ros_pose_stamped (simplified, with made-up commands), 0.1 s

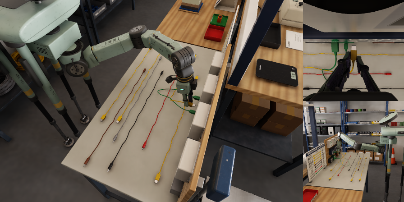R 833 6 972, 21 0 -98, -1 -100 0, 16. Base. Camera 882 -548 1664, -23 56 -79, 92 38 0
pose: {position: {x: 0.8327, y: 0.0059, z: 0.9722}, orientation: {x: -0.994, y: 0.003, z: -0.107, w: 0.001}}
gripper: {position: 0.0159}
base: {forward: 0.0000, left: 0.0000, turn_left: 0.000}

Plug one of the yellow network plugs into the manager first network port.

pose: {position: {x: 0.8340, y: 0.0063, z: 0.9719}, orientation: {x: -0.994, y: 0.002, z: -0.109, w: 0.001}}
gripper: {position: 0.0000}
